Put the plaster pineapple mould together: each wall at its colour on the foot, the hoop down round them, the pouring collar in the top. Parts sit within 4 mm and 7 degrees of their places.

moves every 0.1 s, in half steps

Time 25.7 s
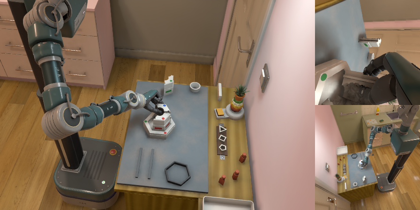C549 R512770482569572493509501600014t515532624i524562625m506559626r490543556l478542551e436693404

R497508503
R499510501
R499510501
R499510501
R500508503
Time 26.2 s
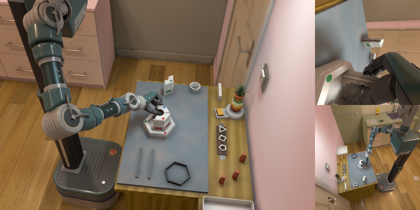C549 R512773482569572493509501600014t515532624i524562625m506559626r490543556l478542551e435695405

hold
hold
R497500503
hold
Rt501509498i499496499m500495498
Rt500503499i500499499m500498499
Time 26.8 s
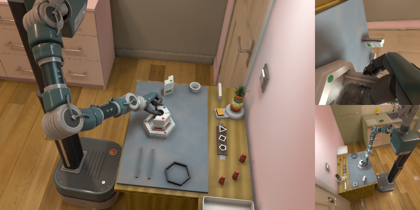C549 R512773482569572493509501600014t515532624i524562625m506559626r490543556l478542551e435695405

R499498501t500499500i500501500m500501500
R499496501t500499500i500502500m500502500
Rt500499500i500502500m500502500
R498496504t500498500i500503500m500503500
R497494503t500495500i500505500m500507500r500499501l500499501
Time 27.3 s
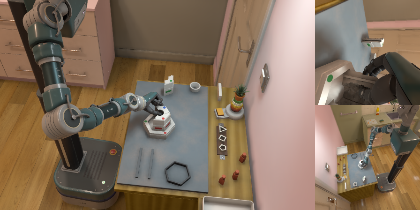C549 R512773482569572493509501600018t515530625i524565625m506561626r490543556l478542551e435695405

R489488502t500492500i500508501m500511500r500499502l500499504
R480482499i500505501m500508500r500498506l500499503
R470474500i500503500r500499504l501498503
R466464501r500499506l501498503
R471452504r500499505l501499503
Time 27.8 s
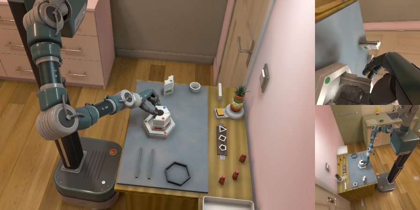C549 R507767481569572493509501600035t515522625i524572625m506572626r490541562l479539556e431692402

R485444510500506503500r500499503
R504448531502524509500r500500502l500500502e521494503
R517460549503544516500
R522476558506556519500
R521490557509560522500
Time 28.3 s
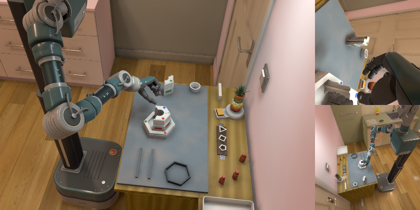C549 R508757489559578478534500594036t515521625i524572625m506572626r490540566l478539559e437695406

R519498552510562520500
R521502551512562519500
R520506549513562518500e542566583
R522506550516562515500e539560586
R524506548516562512500e530556588
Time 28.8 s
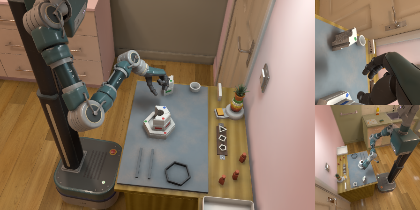C549 R513758501528589465579500562036t515521625i524572625m506572626r490540566l478539559e448713426

R523506547518562511500e523550592
R520506547519562510500e516544590
R520506547521562506500e513538590
R521508545521562503500
R520508544523562501500
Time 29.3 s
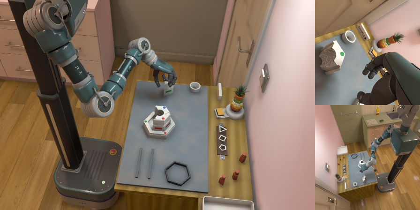C549 R517760513503596473599500511036t515521625i524572625m506572626r490540566l478539559e453724450

R519506545523560501500
R517506544521560497500
R517508544522560494500e502514581
R514510543520558493500e501508577
R514510543515548492500e504502568
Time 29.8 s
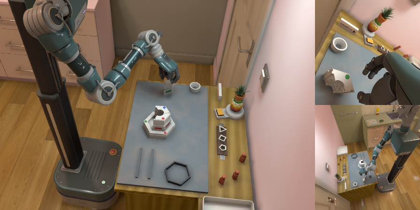C549 R522762525496600494591501459036t515521625i524572625m506572626r490540566l478539559e452729471

R512512540510536494500e510494553
R509514532507520496500e515492529
R507514520503510497500e515492514
R502510509e510496505
hold
